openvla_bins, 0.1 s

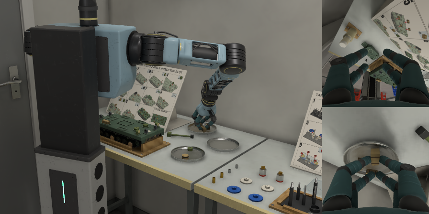R 187 80 1842, -13 73 67, -95 9 -29, 12, tips 18 -14 130, 19 14 131, -19 8 128, -19 -8 128. L -268 -148 2012, 1 100 6, 100 -1 2, 30, tips 19 23 131, 19 -23 131, -19 -23 131, -19 23 131. Base. Camera 1449, 0 -95 -30

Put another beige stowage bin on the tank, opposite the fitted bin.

108 124 120 128 123 126 0 128 128 128 128 128 128 128 128 128 128 128 128 128 128 128 128 128 128 67 128 128 128 128 128 128 128 128 128 128 128 128 128 128 128
